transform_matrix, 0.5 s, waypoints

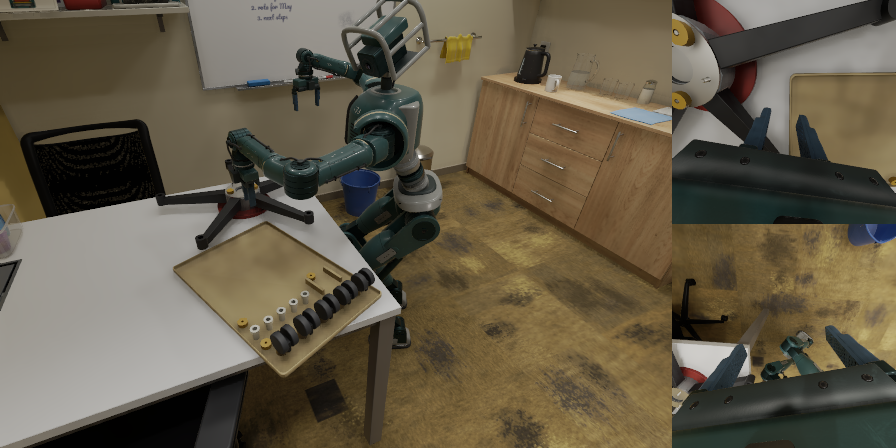R 368 -401 232, 1 0 -100, -70 -72 -1, 110. L 465 259 114, 0 -1 -100, -60 80 -1, 36. Base. Camera 84 1297 733, 8 -83 -56, -100 -9 -1
right matrix: 0.717 -0.697 0.009 0.368 -0.697 -0.717 -0.001 -0.401 0.007 -0.006 -1.000 0.232; gripper: 0.110
left matrix: -0.798 -0.603 0.002 0.465 -0.603 0.798 -0.011 0.259 0.005 -0.010 -1.000 0.114; gripper: 0.036
base: 0.000 0.000 0.000

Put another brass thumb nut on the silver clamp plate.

right matrix: 0.717 -0.697 0.009 0.368 -0.697 -0.717 -0.002 -0.401 0.008 -0.005 -1.000 0.232
left matrix: 0.109 -0.994 -0.004 0.434 -0.994 -0.109 -0.007 0.404 0.006 0.005 -1.000 0.097
